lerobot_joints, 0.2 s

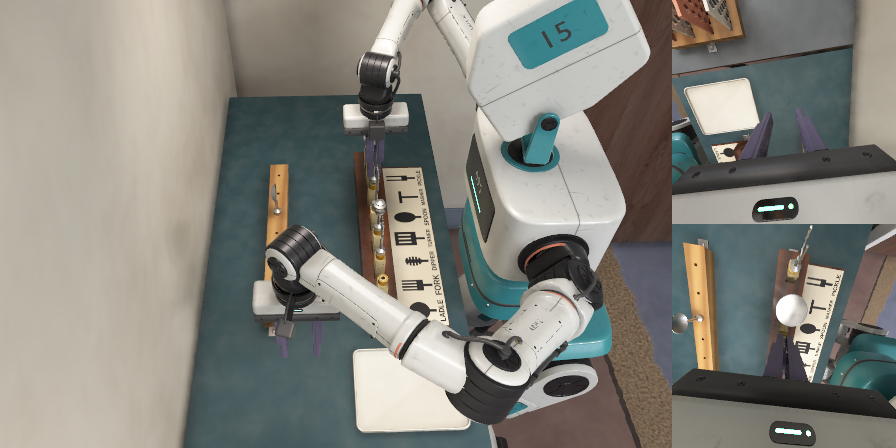R joints 141 46 -119 125 -55 81 -23, 322 -182 158, -3 0 -100, -100 0 3, 5. L joints 125 46 -112 90 -66 94 -49, 479 270 180, 0 0 -100, 100 0 0, 43. Torso joints 256. Base. Camera 438 804 1106, -2 -66 -75, -100 3 0
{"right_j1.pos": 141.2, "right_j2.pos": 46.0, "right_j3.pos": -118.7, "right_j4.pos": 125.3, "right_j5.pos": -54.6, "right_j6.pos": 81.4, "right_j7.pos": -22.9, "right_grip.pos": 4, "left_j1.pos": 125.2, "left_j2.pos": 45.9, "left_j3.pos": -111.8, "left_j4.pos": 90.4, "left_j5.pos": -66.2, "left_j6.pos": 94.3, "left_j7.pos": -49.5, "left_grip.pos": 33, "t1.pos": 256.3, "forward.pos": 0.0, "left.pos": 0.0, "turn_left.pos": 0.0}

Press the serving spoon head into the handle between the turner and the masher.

{"right_j1.pos": 139.4, "right_j2.pos": 46.2, "right_j3.pos": -120.0, "right_j4.pos": 126.9, "right_j5.pos": -57.2, "right_j6.pos": 79.2, "right_j7.pos": -22.0, "right_grip.pos": 0, "left_j1.pos": 125.1, "left_j2.pos": 45.7, "left_j3.pos": -111.8, "left_j4.pos": 90.1, "left_j5.pos": -66.2, "left_j6.pos": 94.3, "left_j7.pos": -49.6, "left_grip.pos": 33, "t1.pos": 255.5, "forward.pos": 0.0, "left.pos": 0.0, "turn_left.pos": 0.0}
